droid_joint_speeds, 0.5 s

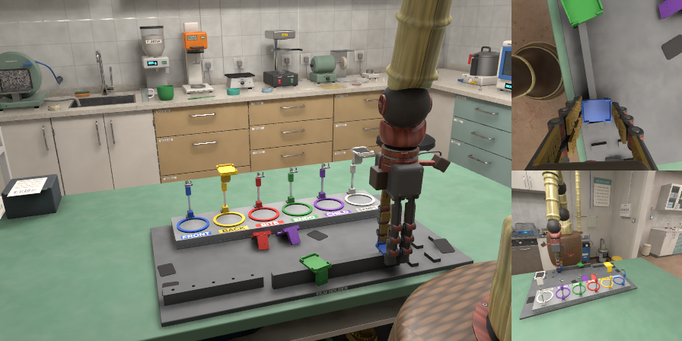R joints 23 18 31 114 2 15 -97, 440 -168 53, 4 -1 -100, 95 -30 4, 48. Torso joints 357. Base. Camera -114 394 483, 84 -42 -34, -46 -89 -3

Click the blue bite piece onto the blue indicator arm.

[-0.06, -0.08, -0.06, 0.02, -0.02, 0.12, 0.08, 0.72, 0.000, 0.000, 0.000, 0.000]
